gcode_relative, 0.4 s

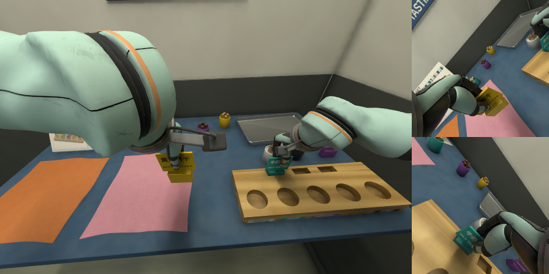R 576 -183 89, -5 -7 -100, 99 10 -6, 4, tips 11 29 104, 17 45 103, 4 46 104. L 466 79 192, 0 0 -100, -99 -12 0, 0, tips 13 -32 105, 19 -43 104, 4 -44 104. Base. Camera 267 5 409, 79 6 -61, 6 -100 -2

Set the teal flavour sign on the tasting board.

T1 G91 G1 X0.5 Y-13.2 Z48.1 A3.3 B-2.6 C1.1 S26.1
T1 M100 (thumb) 2.1 -8.0 -0.1
T1 M100 (index) 0.0 11.4 1.0
T1 M100 (middle) 0.0 10.8 1.0
T2 G91 G1 X0.0 Y0.0 Z0.0 A0.0 B0.0 C0.0 S0.1
